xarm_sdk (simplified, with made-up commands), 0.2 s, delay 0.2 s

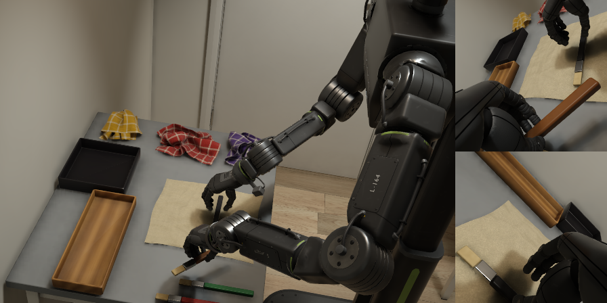R 405 28 57, 0 0 -100, 100 8 0, 26, tips 13 20 104, 18 59 105, 3 59 105, -11 59 103, -23 61 92. L 407 228 93, 0 0 -100, -73 69 0, 12, tips 12 -29 104, 18 -53 105, 3 -54 105, -11 -53 102, -23 -52 92. Base. Camera 336 1093 1111, 5 -78 -63, -98 -15 11
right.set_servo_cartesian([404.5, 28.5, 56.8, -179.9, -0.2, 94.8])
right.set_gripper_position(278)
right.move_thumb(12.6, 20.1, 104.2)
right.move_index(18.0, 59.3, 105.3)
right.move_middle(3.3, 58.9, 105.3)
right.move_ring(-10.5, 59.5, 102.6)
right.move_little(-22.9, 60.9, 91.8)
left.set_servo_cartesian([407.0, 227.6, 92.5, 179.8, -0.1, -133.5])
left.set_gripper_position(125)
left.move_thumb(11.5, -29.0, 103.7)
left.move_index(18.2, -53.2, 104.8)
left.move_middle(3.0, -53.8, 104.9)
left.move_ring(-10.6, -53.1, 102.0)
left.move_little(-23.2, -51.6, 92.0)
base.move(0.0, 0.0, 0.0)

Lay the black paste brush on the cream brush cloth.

right.set_servo_cartesian([387.2, -27.5, 82.7, -180.0, -0.1, 106.1])
right.set_gripper_position(340)
right.move_thumb(12.6, 17.1, 104.2)
right.move_index(18.0, 61.3, 105.3)
right.move_middle(3.3, 62.1, 105.3)
right.move_ring(-10.5, 62.6, 101.6)
right.move_little(-23.3, 64.0, 91.8)
left.set_servo_cartesian([401.4, 206.1, 90.6, 180.0, 0.1, -125.8])
left.set_gripper_position(0)
left.move_thumb(12.5, -43.0, 98.7)
left.move_index(17.8, -44.6, 102.0)
left.move_middle(3.2, -51.4, 104.5)
left.move_ring(-10.3, -49.8, 100.9)
base.move(0.0, 0.1, 0.0)
